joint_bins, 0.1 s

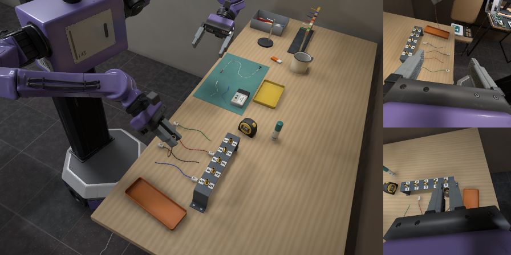R joints 121 46 62 103 54 51 44, 659 -155 265, 76 20 -61, 25 -97 0, 15. L joints 148 67 35 103 7 -68 124, 504 208 320, 15 -87 -46, -98 -18 2, 94. Torso joints 717. Camera 992 -562 903, -38 55 -74, 78 62 6

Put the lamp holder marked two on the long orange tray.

129 142 124 134 127 124 122 1 128 128 128 128 128 128 128 255 128
